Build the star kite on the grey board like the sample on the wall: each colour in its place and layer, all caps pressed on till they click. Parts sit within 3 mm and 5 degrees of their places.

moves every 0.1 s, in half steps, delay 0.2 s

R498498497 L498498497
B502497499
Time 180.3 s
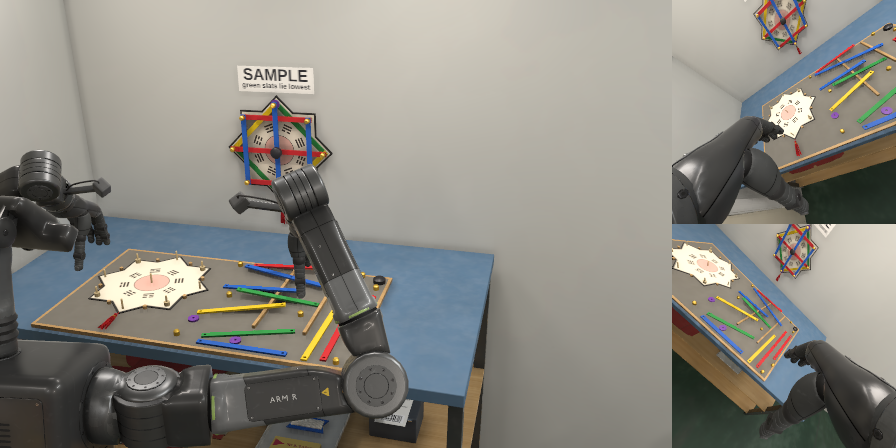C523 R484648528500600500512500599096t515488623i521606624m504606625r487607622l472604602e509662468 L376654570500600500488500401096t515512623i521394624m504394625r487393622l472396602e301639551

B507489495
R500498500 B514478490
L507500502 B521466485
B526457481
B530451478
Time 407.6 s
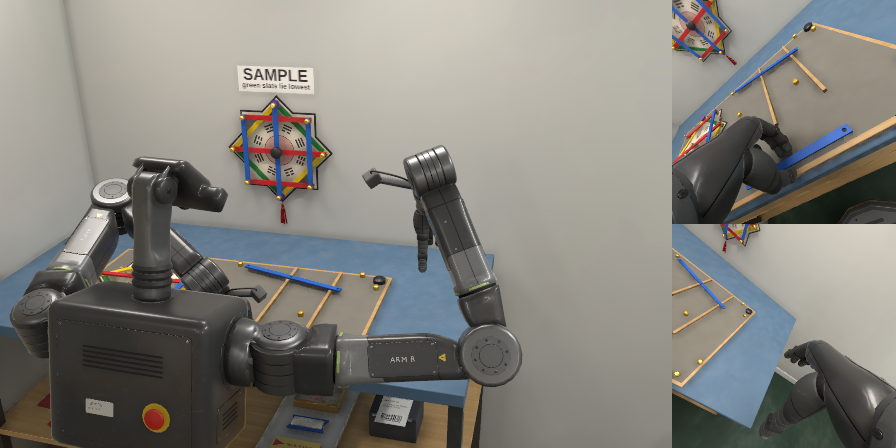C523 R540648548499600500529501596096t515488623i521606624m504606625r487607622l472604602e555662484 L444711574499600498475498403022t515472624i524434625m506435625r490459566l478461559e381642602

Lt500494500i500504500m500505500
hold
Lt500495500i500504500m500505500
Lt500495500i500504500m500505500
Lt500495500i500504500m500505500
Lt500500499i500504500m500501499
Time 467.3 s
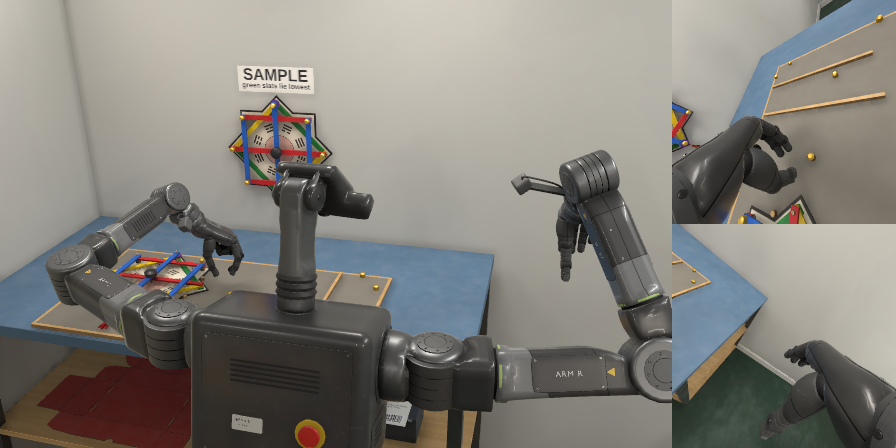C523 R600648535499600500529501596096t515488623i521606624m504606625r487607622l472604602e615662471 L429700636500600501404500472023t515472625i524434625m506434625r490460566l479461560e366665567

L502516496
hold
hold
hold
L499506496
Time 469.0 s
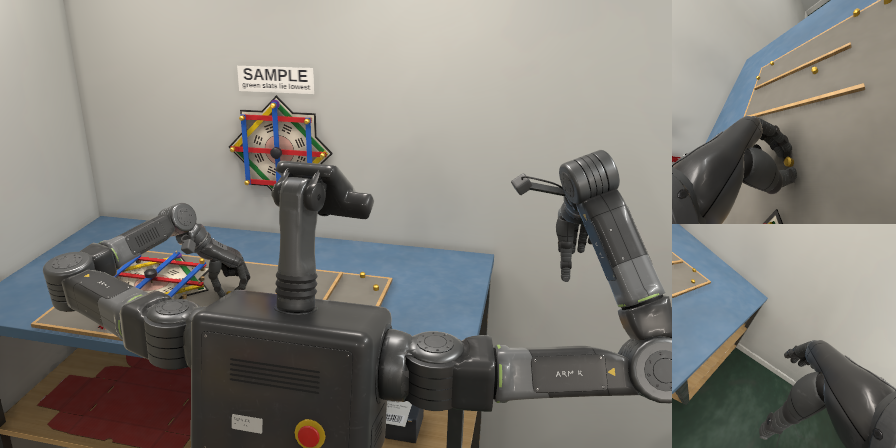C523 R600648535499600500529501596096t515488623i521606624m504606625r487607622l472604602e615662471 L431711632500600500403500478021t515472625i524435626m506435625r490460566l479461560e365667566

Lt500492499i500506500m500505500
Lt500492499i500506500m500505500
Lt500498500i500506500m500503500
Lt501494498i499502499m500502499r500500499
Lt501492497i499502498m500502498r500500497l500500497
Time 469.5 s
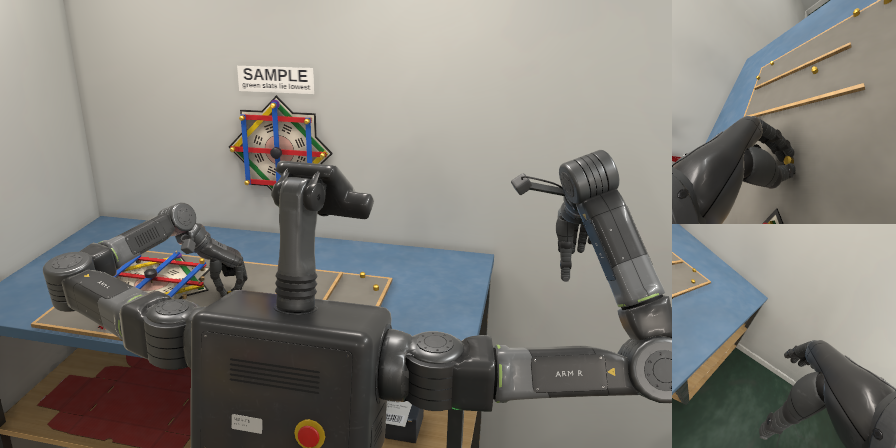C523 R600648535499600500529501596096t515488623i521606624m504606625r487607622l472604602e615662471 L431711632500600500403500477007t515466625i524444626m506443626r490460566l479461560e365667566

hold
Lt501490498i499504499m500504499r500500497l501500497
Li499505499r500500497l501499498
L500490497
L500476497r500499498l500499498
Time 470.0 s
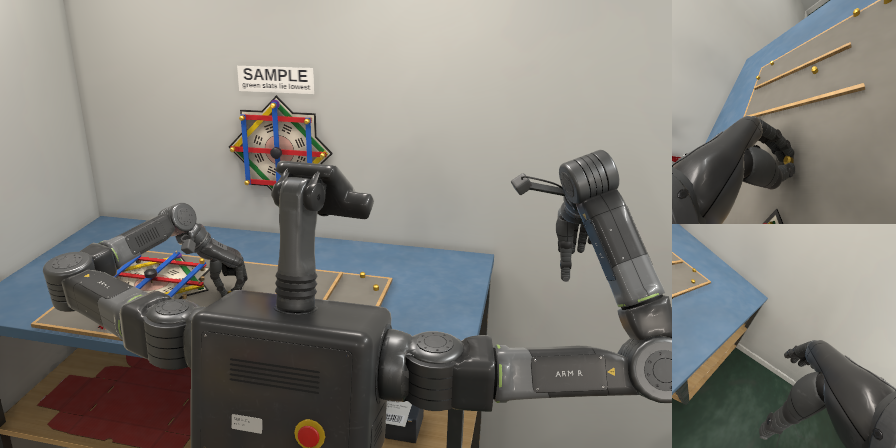C523 R600648535499600500529501596096t515488623i521606624m504606625r487607622l472604602e615662471 L431711632500600500403500478006t515465625i524444625m506443625r490460563l479461557e365667566

L499464498
L499464498
L499474498m500505498r499499499l500500499
hold
L499494498
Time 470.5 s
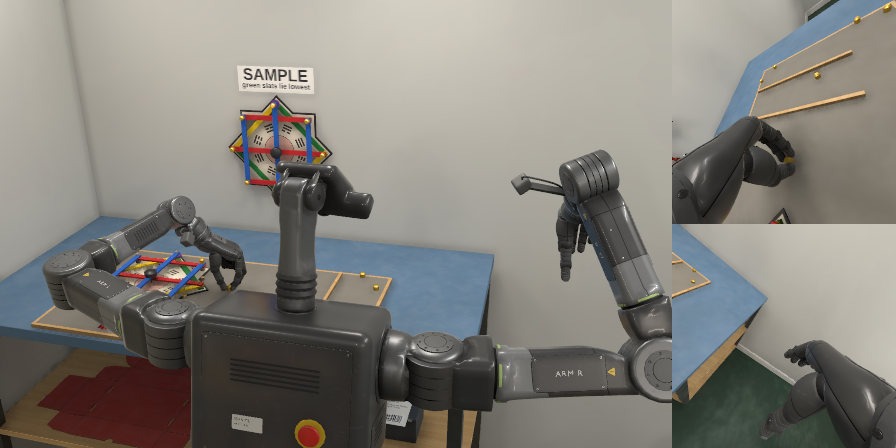C523 R600648535499600500529501596096t515488623i521606624m504606625r487607622l472604602e615662471 L431706632500600500403500477006t515465625i524444626m506443626r490459560l479459554e365666566

hold
hold
L499482498
L494468502
L480468510
L460478517
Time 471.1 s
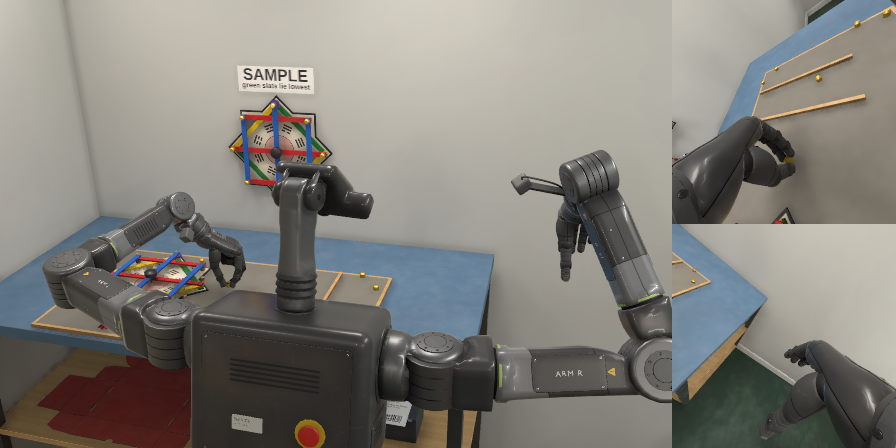C523 R600648535499600500529501596096t515488623i521606624m504606625r487607622l472604602e615662471 L431702632500600500403500478006t515465625i524444626m507444626r490459559l478459554e365665566

L437488529
L421494538
L424506536e505496506
L440514527
L463520514
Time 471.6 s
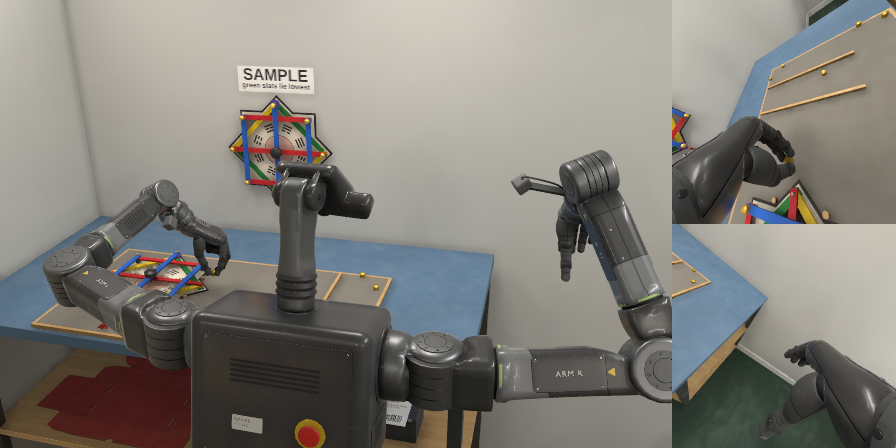C523 R600648535499600500529501596096t515488623i521606624m504606625r487607622l472604602e615662471 L420699638500600500403500477006t515465625i524444626m507444626r490459559l478459554e366665566

L482520506
L496514501
hold
hold
hold
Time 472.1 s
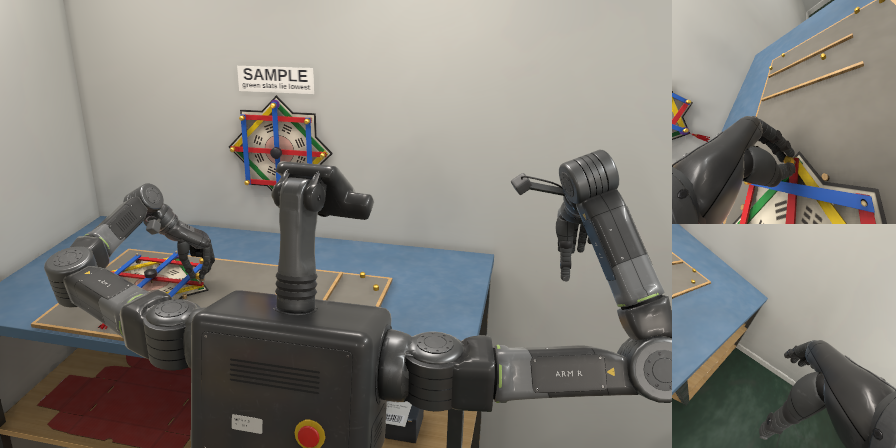C523 R600648535499600500529500596096t515488623i521606624m504606625r487607622l472604602e615662471 L411703642500600500403500478006t515465625i524444626m507444626r490459559l478459554e366666567

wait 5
L502500499
L503502500
L504506499
L502508499
L499508498
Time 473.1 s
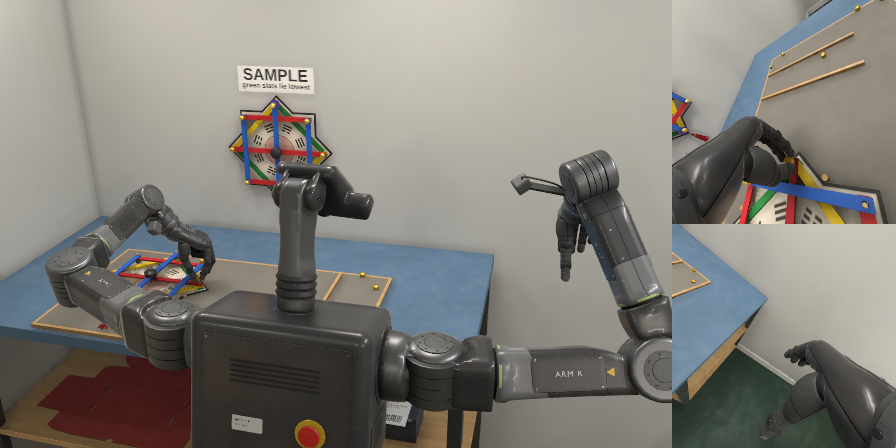C523 R600648535499600500529501596096t515488623i521606624m504606625r487607622l472604602e615662471 L412704642500600500403500478006t515465625i524444626m507444626r490459559l478459554e366666567

L499508498
hold
hold
hold
hold
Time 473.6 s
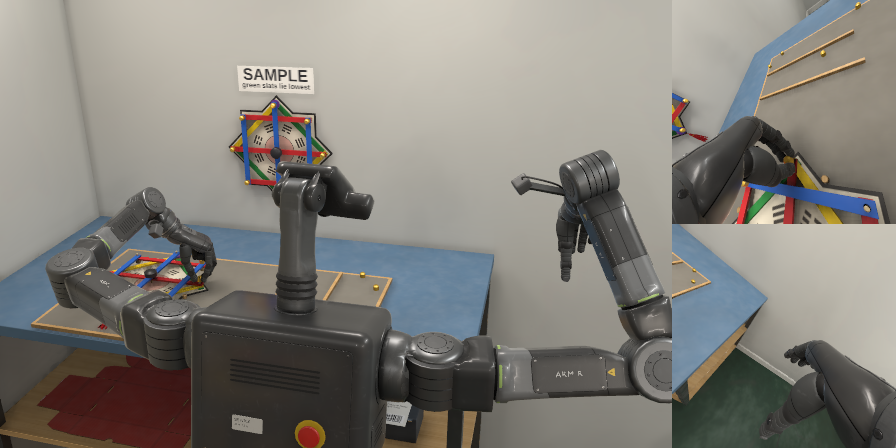C523 R600648535499600500529501596096t515488623i521606624m504606625r487607622l472604602e615662471 L412706642500600501403500478006t515465625i524444626m507444626r490459559l478459554e366666567

L497500500
hold
L496502498
L496502495
hold
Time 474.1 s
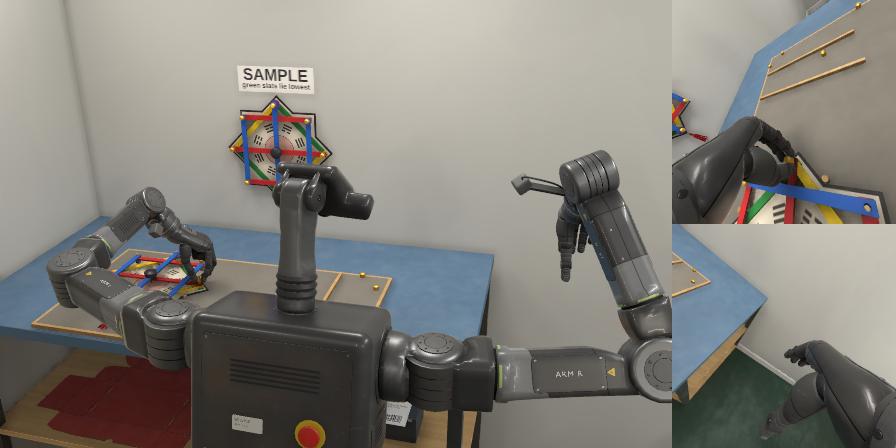C523 R600648535499600500529501596096t515488623i521606624m504606625r487607622l472604602e615662471 L412705643500600500403500478006t515465625i524444626m507444626r490459559l478459554e367666567

L499502496
L502500496
L503498498
L503498500
Lt501490497i499503499
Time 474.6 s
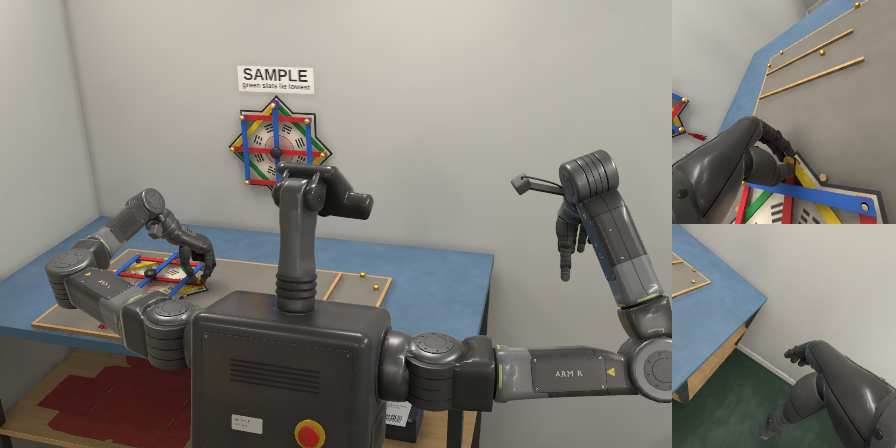C523 R600648535499600500529501596096t515488623i521606624m504606625r487607622l472604602e615662471 L412706642500600500403500477006t515465625i524444626m507444626r490459559l478459554e366667567

L499500498
hold
hold
hold
Lt500495499i500502500m500502499
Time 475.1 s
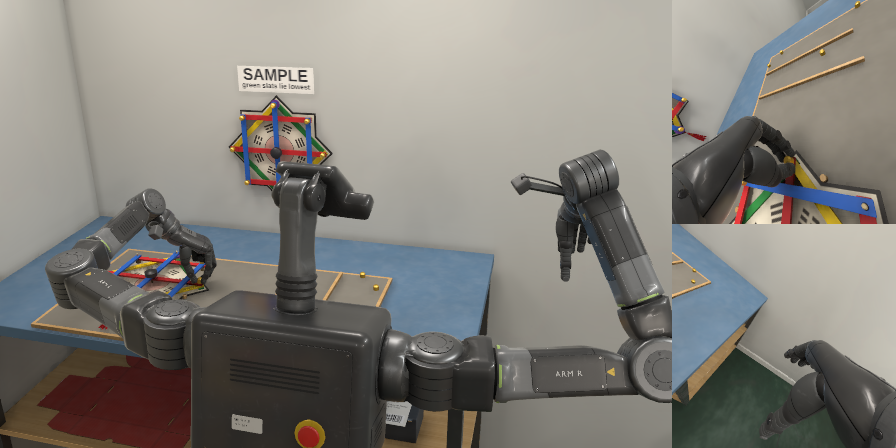C523 R600648535499600500529501596096t515488623i521606624m504606625r487607622l472604602e615662471 L412706642500600500403500478006t515465625i524444626m507444626r490459559l478459554e366667567

Lt500499500i501500500m500501500
Lt500501500i500499500m500499500
Lt500501500i499498500m500498500
Lt500502500i499497500m500497500
Lt500503500i500497500m500497500
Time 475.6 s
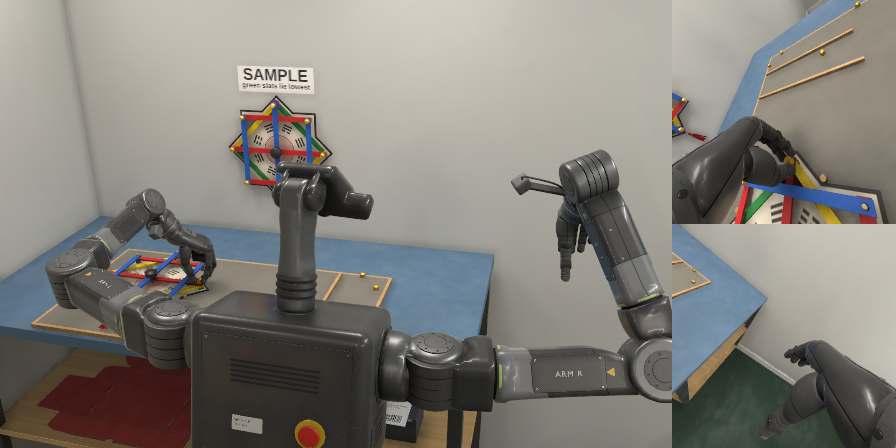C523 R600648535499600500529501596096t515488623i521606624m504606625r487607622l472604602e615662471 L412706642500600500403500478008t515466626i525443626m507443626r490459559l478459554e366667567

Lt500506499i500493499m500493499r500500502l500500502
Lt500503499i500495499m500495499r500501504l500501504
Lr500501505
Lr500501503l501501503
L499496498r500500502l501501502
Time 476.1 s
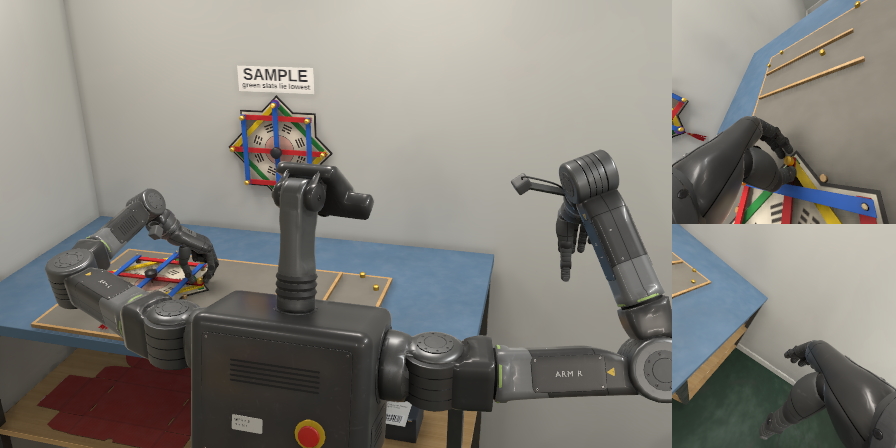C523 R600648535499600500529501596096t515488623i521606624m504606625r487607622l472604602e615662471 L412706642500600500403500478019t515471625i524437625m507436625r490459561l478460556e366667567

L499492498r500500502l501500501
L499490498t500494500i500505500m500505500l500500501
hold
Lt500494500i500505500m500505500
Lt500494500i500505500m500505500
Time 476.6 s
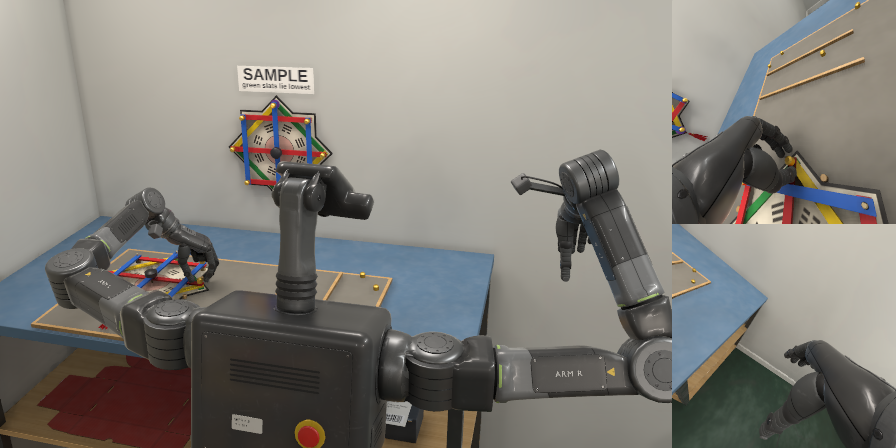C523 R600648535499600500529501596096t515488623i521606624m504606625r487607622l472604602e615662471 L412706642500600500403500478018t515470625i524437625m507437625r490460566l479461559e366666567

Lt500495500i500505500m500505500
Lt500500499i500505500m500505500
L500502500t501494498i499502499m499502499
L500506500t501486495i498504498m499504497r500500498l501500498
L499508498t502478492i498506497m499506496r500500497
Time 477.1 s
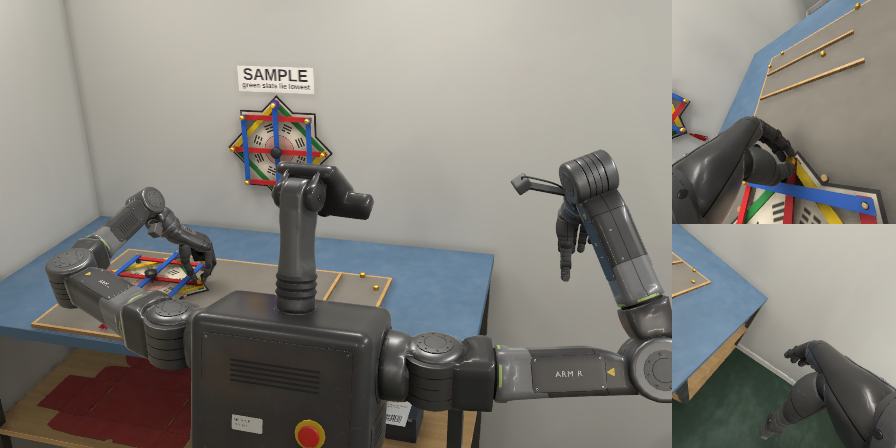C523 R600648535499600500529501596096t515488623i521606624m504606625r487607622l472604602e615662471 L412705642500600500403500478006t515465625i524444626m507443626r490460566l478461559e366666567

L499510498i498508497m500507496l501499497
L500514500r500500497
L500518500t502481493r500500497l501499498
Ll500500498
Lr500500497l500500498
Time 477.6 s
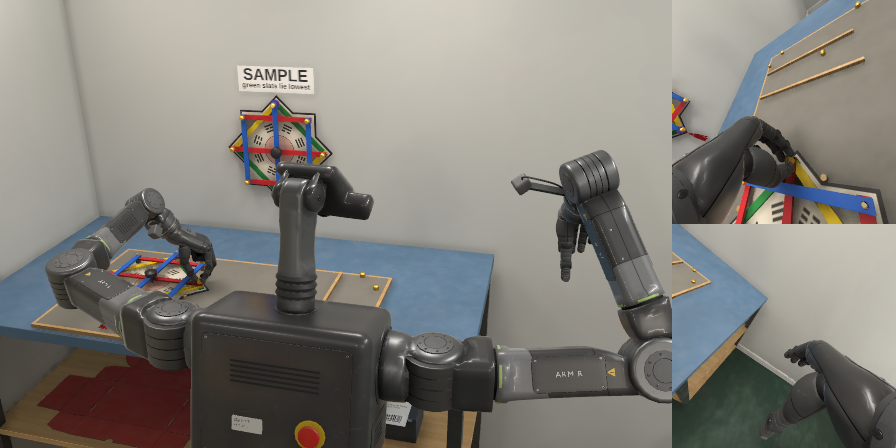C523 R600648535499600500529500596096t515488623i521606624m504606625r487607622l472604602e615662471 L412706642500600501403500477004t515463624i524444625m507444624r490460562l479460556e366667567

L500514500
Lr500499497l500499498
hold
Lt502481493m499506498r500499498l500499498
L500508500t502483494i499507497m499505498r500499498l500499498
L500502500t501488496i499505498m500504499r500499499
L500502500t500496499i500502500m500501500r500500501l500500501
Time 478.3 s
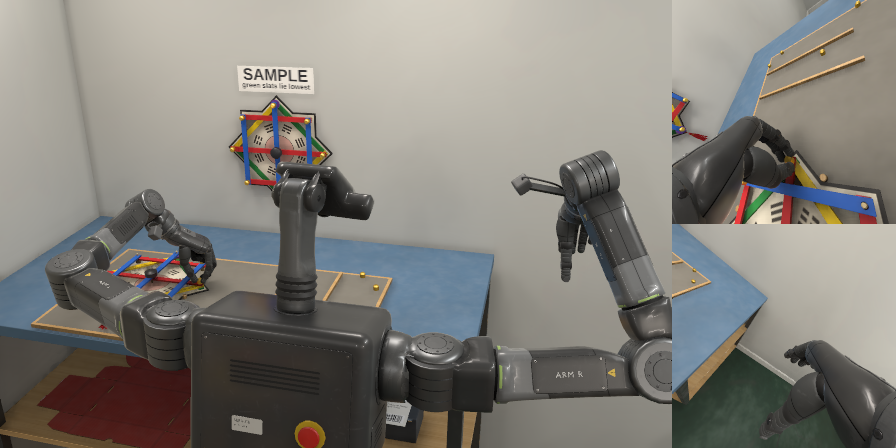C523 R600648535499600500529500596096t515488623i521606624m504606625r487607622l472604602e615662471 L412707642500600501403500477004t515463624i524444625m506444624r490459557l478459552e366667567

Lt500501500i500499500m501500500
Lt500501500i500499500m500499500
Lt500501500i499498500m500498500
Lt500502500i499497500m500497500
Lt500505500i500494500m500493500r500501501l500501501
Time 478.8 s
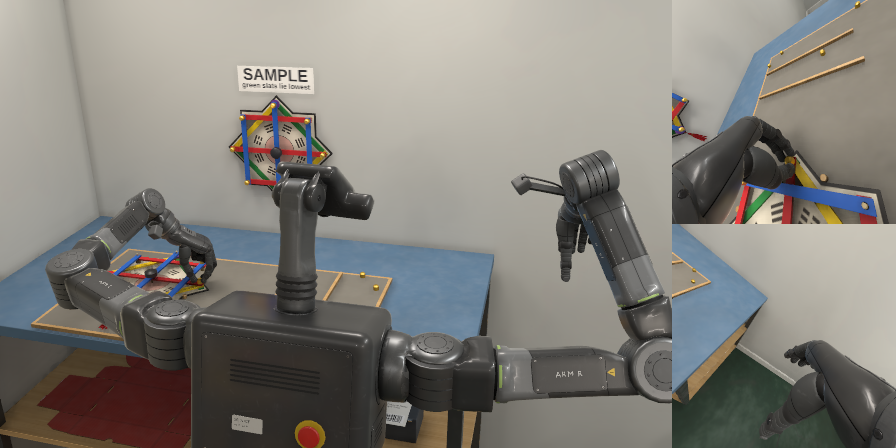C523 R600648535499600500529501596096t515488623i521606624m504606625r487607622l472604602e615662471 L412707642500600500403500478008t514466625i524442625m506443625r490459558l478458552e366667567

L500498497t501508499i500492500m500493500r500500502
Lt501508499i500495500r500500502l501502503
Lt501505500r500499504l501501503
Lt500500501r500500504
Lm500499501l500500502
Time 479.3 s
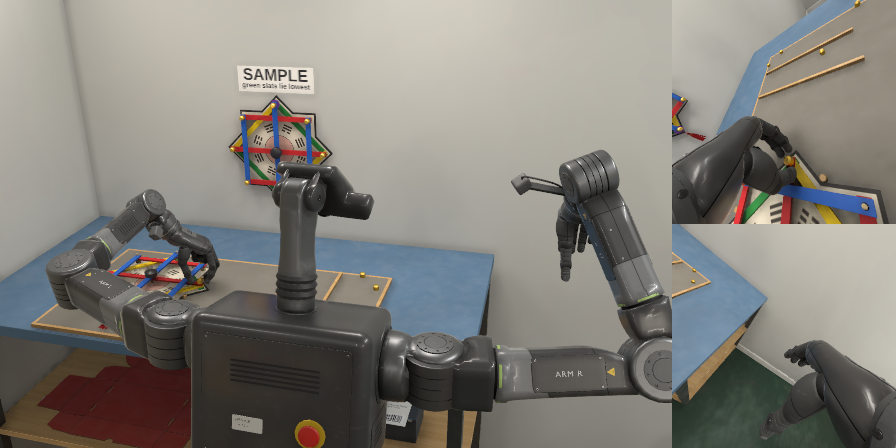C523 R600648535499600500529501596096t515488623i521606624m504606625r487607622l472604602e615662471 L412707642500600500403500478023t515473624i524435625m506435625r490459560l478460554e366667567

Lt500497500i500502500m500502501r500501504l500501504
Lt500493499i500505500m500504500
Lt500493500m500505500
Li500505500m500505500
Lt500496500i500505500m500505500
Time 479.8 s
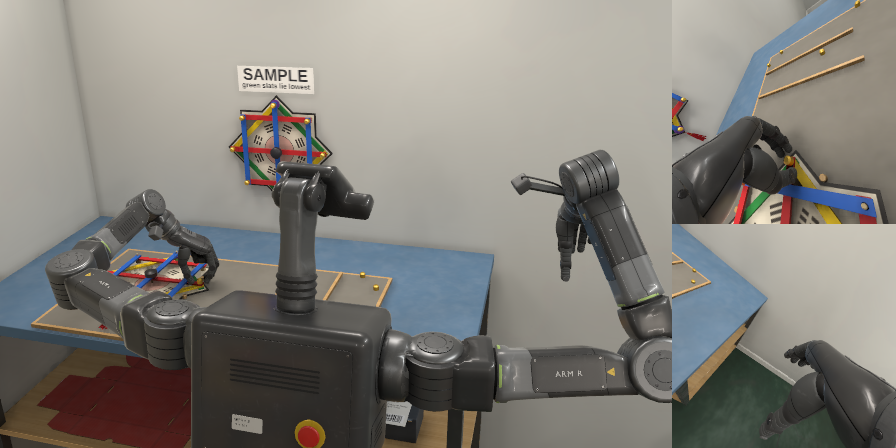C523 R600648535499600500529501596096t515488623i521606624m504606625r487607622l472604602e615662471 L412707642500600500403500478020t515471624i523436625m506436625r490460566l478461559e366667567

Lt500495500i500505500m500505500
Lt500494500i500505500m500505500
Lt500498499i500501499m500501499
Lt500494497i499503498m500502498r500500499l501499499
Lt501489496i499504498m499504497r500500497l501500497
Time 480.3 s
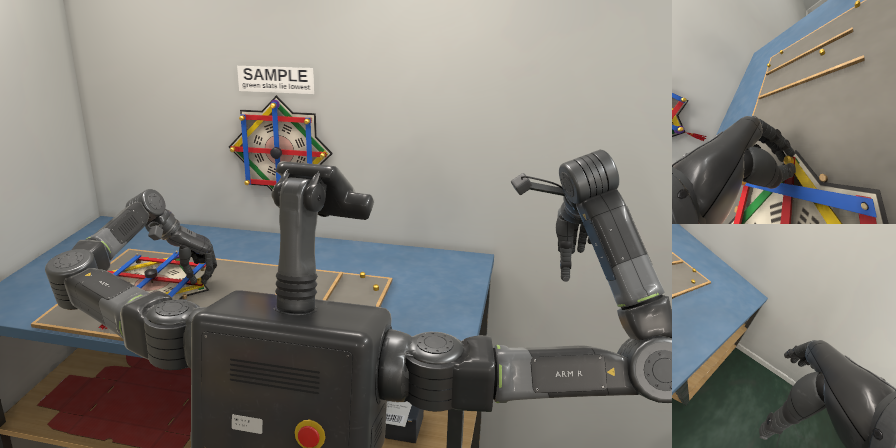C523 R600648535499600500529501596096t515488623i521606624m504606625r487607622l472604602e615662471 L412707642500600500403500478007t515465626i524443626m507443626r490460566l478461560e366667567

Lt501487496i499505499m499505498
Lt501488496r500500497l501500497
Li499506498r500500497l501499497
L500494500r500500497
L500490500r500500497l500500498
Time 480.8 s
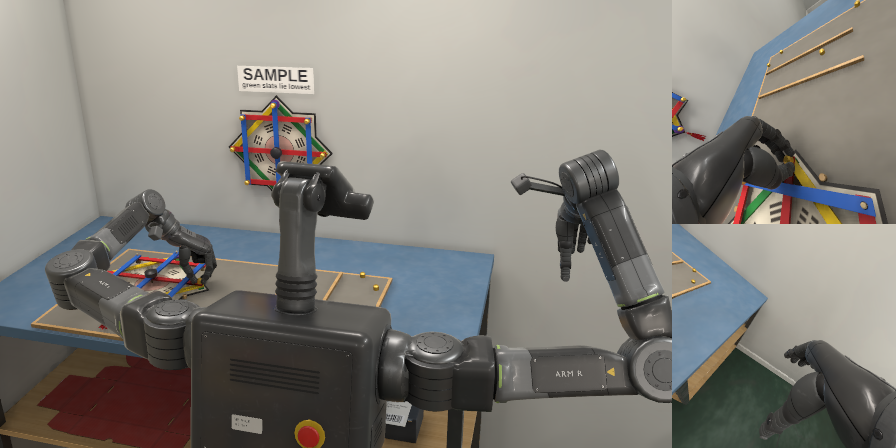C523 R600648535499600500529501596096t515488623i521606624m504606625r487607622l472604602e615662471 L412707642500600500403500478006t515464624i524443626m506443625r490460563l479461557e366667567

Lr500500497l500500498
L502492499
Lr500499497l500499498
hold
hold
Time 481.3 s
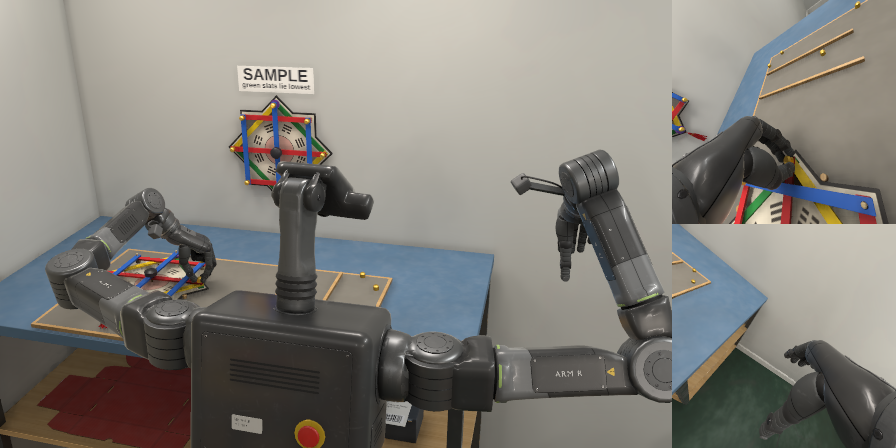C523 R600648535499600500529501596096t515488623i521606624m504606625r487607622l472604602e615662471 L412706642500600500403500477005t515464624i524444625m506444625r491460559l479460553e366667567

L500500497r499499499l500499499
L500504497t501492498i499504499m500503499
Lt500497499i500501499m500501499r500499500
Lt500501500i500499500m500499500r501501500l500501501
Lt500501500
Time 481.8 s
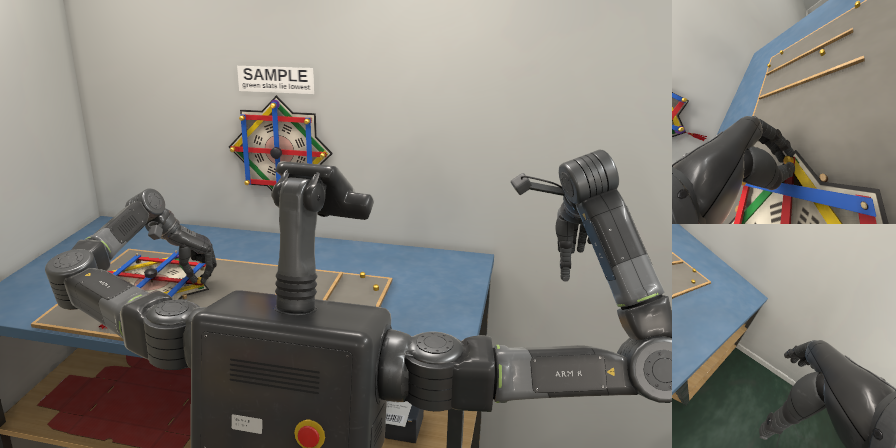C523 R600648535499600500529501596096t515488623i521606624m504606625r487607622l472604602e615662471 L412707642500600500403500478006t515465624i524444625m506444625r490458557l478459551e366667567

L499498498t500501500i500498500m500498500
Lt500502500i500497500m500497500
Lt500505500i500494500m500494500r500500502l501500501
Li500494500m500494500r499500504l501501502
Lt500503500r499500507l500501505
hold
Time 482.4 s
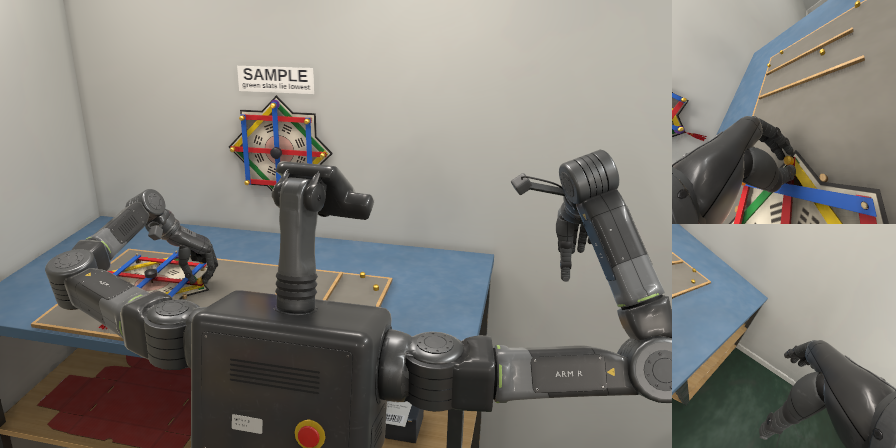C523 R600648535499600500529501596096t515488623i521606624m504606625r487607622l472604602e615662471 L412707642500600500403500478016t515469624i524438625m506438625r491460558l479460553e366667567

L500496497r500500504l500501503
L500482497m501500500r500500502l500500502
L499468496500498500500r500500502
L498462484500496500500l501500502
L497464465500492500500t500501500i500499500m500499500l501500501
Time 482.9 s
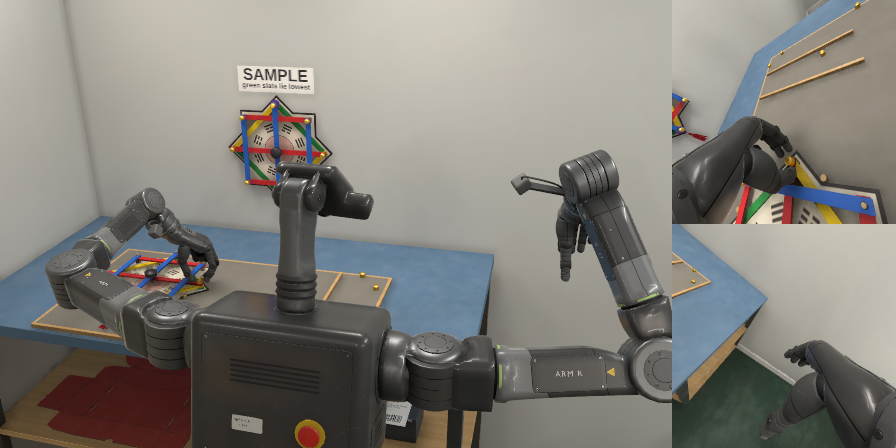C523 R600648535499600500529501596096t515488623i521606624m504606625r487607622l472604602e615662471 L412704642500600500403500477021t515471624i524435625m506435625r490460565l478461558e366666567

L495476439500484500500
L493488416500476500500
L491498397499470498500
L491498390499468498500
L490498385499468498500
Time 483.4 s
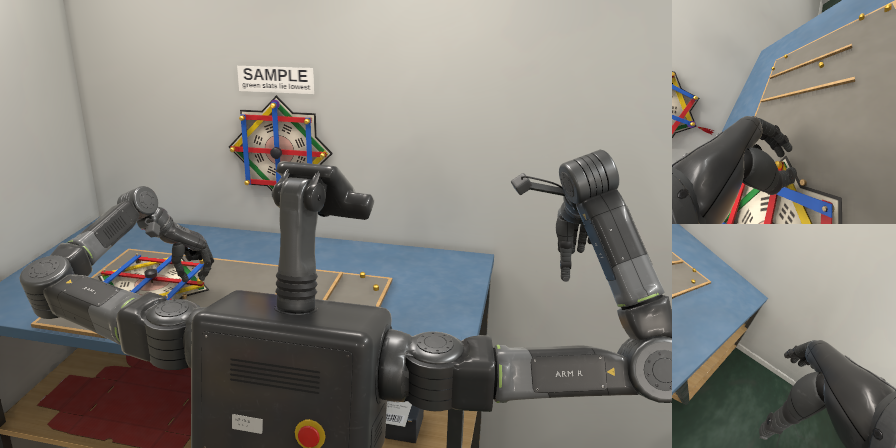C523 R600648535499600500529501596096t515488623i521606624m504606625r487607622l472604602e615662471 L411699629499600500407500465023t515472624i524434625m506435625r490460566l479461559e358666556

L490498385500468500500
L493498389500468500500e469506386
L493500396499470498500
L494512418499478498500
L495526439497484500500
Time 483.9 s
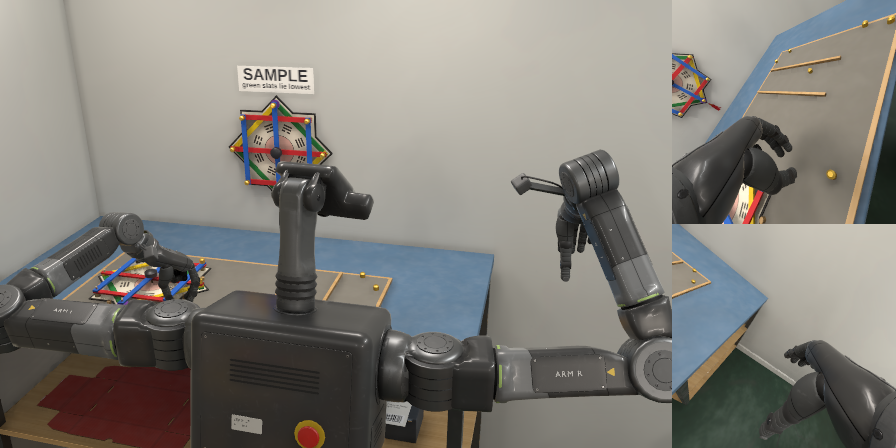C523 R600648535499600500529501596096t515488623i521606624m504606625r487607622l472604602e615662471 L408699598500600501422501438023t515472624i524434625m506435625r490460566l479461559e346667522

L499530468
L498528487
L499516498500498500500
L500506500
L500500500500500500500
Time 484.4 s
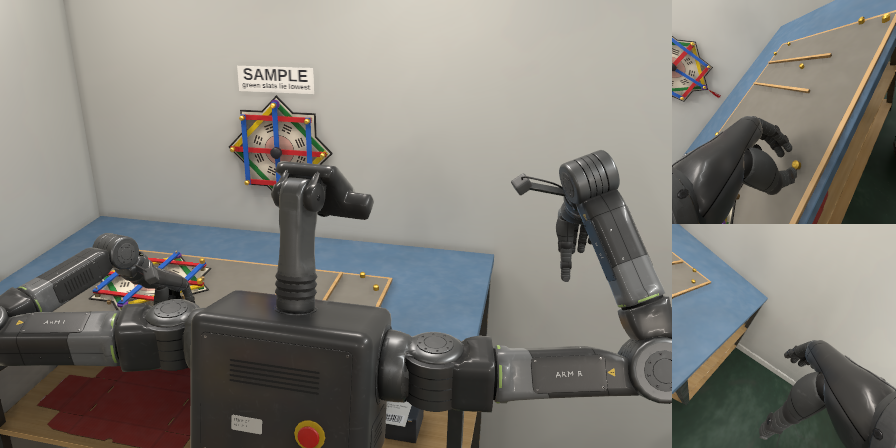C523 R600648535499600500529501596096t515488623i521606624m504606625r487607622l472604602e615662471 L408705590500600500427500432023t515472624i524434625m506435625r490460566l479461559e345667512

L500500500
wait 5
L498500501
hold
hold
hold
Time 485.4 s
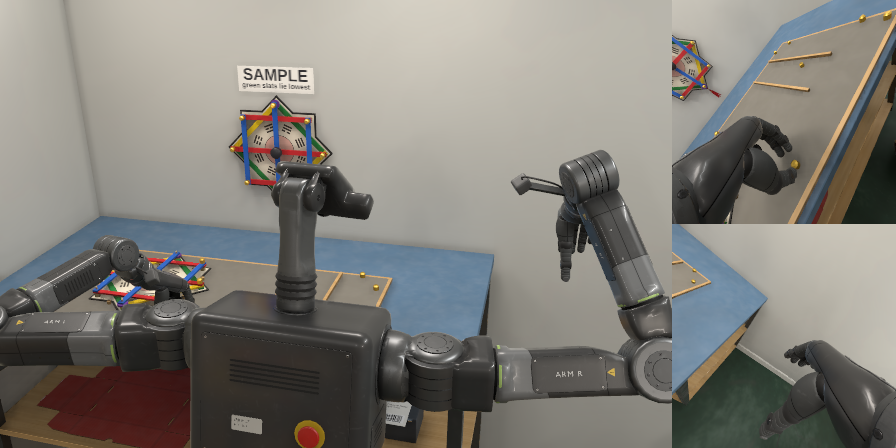C523 R600648535499600500529500596096t515488623i521606624m504606625r487607622l472604602e615662471 L407706590500600500427500432023t515472624i524434625m506435625r490460566l479461559e345667512

L499506498
L497516500
L497522500
L499522498
L499516498
L500510500
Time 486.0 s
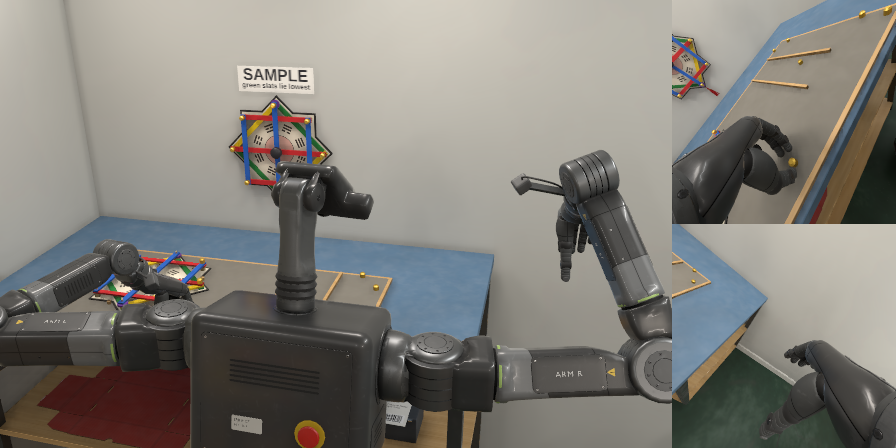C523 R600648535499600500529500596096t515488623i521606624m504606625r487607622l472604602e615662471 L407709590500600500427500432023t515472624i524434625m506435625r490460566l479461559e345666511

L500504500
hold
hold
Lt500495500i500504500m500504500
hold
Lt500494500i500504500m500504500
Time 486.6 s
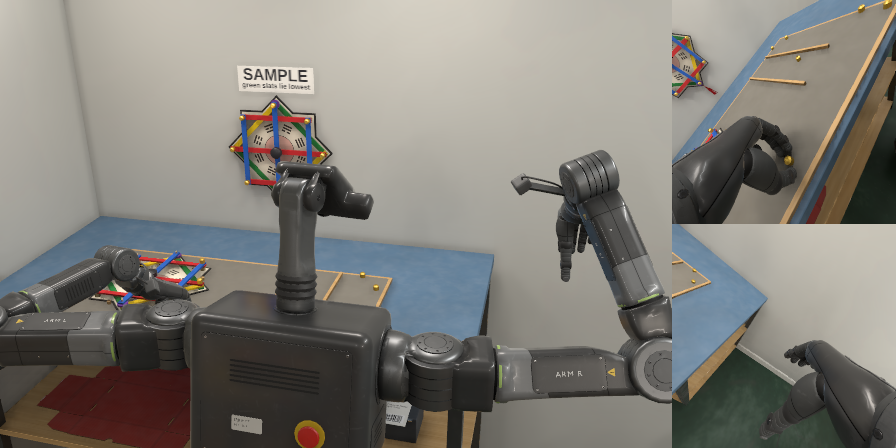C523 R600648535499600500529500596096t515488623i521606624m504606625r487607622l472604602e615662471 L407711590500600500427500432023t515472624i524434625m506435625r490460566l479461559e345666511

Lt501493499i500505500m500505500
Lt501494499
Lt500493499i499505500m500505500
Li499505500m500505500
Lt500499500i500505500m500505500
